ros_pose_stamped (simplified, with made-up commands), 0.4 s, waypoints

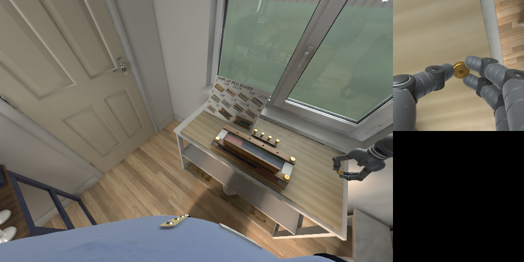R 588 -674 838, 1 0 -100, -71 -70 -1, 13, tips 0 -18 176, 15 18 177, -15 18 178. Base. Camera 129 7 1515, 63 15 -76, 23 -97 -1
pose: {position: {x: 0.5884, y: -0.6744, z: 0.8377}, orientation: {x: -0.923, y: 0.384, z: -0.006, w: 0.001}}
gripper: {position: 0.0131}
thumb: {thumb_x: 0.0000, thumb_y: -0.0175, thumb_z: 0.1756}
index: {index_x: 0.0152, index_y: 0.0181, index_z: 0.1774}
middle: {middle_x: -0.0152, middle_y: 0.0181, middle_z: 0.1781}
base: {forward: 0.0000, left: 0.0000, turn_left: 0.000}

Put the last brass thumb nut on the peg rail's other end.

pose: {position: {x: 0.6422, y: -0.5162, z: 0.8534}, orientation: {x: -0.984, y: 0.181, z: -0.002, w: 0.001}}
gripper: {position: 0.0000}
thumb: {thumb_x: 0.0000, thumb_y: -0.0005, thumb_z: 0.1684}
index: {index_x: 0.0152, index_y: 0.0057, index_z: 0.1729}
middle: {middle_x: -0.0152, middle_y: 0.0019, middle_z: 0.1718}
base: {forward: 0.0000, left: 0.0000, turn_left: -0.001}
